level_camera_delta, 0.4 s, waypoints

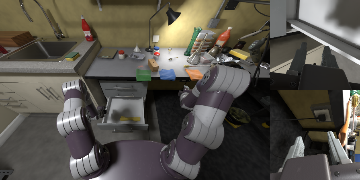R 392 533 475, 38 41 83, 17 -91 37, 51. L -290 769 437, 0 76 65, 0 65 -76, 34. Base. Head 0 48. Camera 1291, 0 74 67, 100 0 0

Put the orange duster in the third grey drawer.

R609450522533472490500 L500500500 B500500500
